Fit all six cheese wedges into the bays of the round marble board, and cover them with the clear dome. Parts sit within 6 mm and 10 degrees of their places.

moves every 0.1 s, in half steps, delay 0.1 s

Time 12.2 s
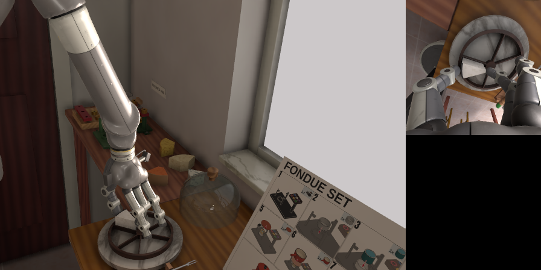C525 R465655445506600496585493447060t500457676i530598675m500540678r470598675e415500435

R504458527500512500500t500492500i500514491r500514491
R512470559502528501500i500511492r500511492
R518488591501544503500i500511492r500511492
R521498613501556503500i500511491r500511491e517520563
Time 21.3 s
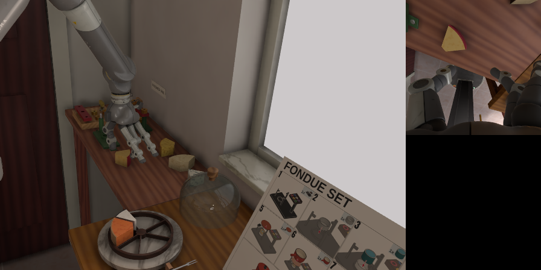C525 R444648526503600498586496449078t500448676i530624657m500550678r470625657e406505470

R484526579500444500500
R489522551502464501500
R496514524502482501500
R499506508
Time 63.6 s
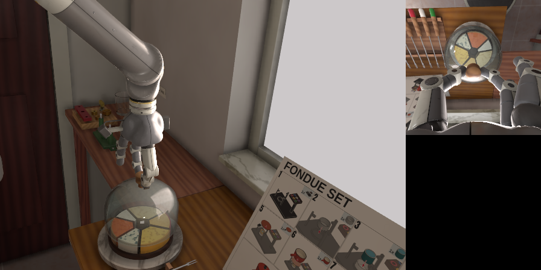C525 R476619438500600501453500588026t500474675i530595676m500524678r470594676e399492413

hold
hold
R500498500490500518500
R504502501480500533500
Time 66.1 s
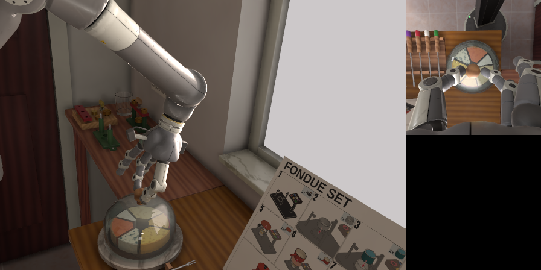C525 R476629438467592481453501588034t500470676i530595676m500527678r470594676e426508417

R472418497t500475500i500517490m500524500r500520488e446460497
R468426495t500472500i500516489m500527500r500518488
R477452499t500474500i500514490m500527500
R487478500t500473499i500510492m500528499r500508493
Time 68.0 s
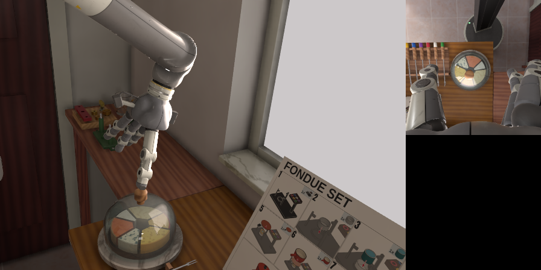C525 R469609438467592481453501588152t500408676i530620661m500591678r470616664e412498417

Ri500503497r500505496
Ri500503497r500505496
Ri500503497r500505496
Ri500503497r500504496
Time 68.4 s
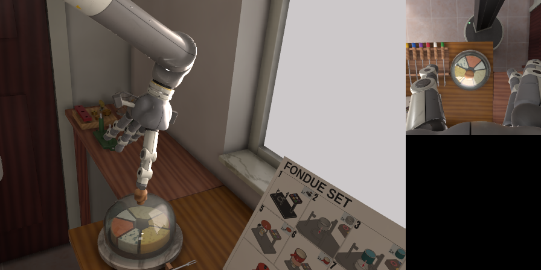C525 R469609438467592481453501588152t500408676i530618663m500591678r470621660e412498417

hold
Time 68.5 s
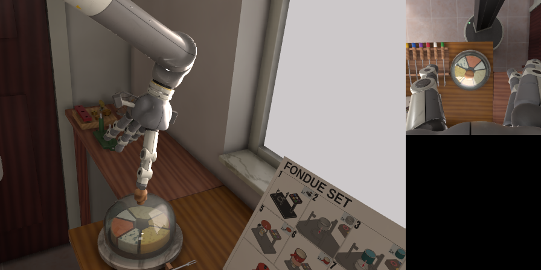C525 R469609438467592481453501588152t500408676i530617664m500591678r470622659e412498417

hold
hold
Ri500506495
hold
hold
Ri500505496
Ri500505496
Ri500505496
Ri500504496
hold
Ri500503497
hold
Ri500503497
Ri500504496
done
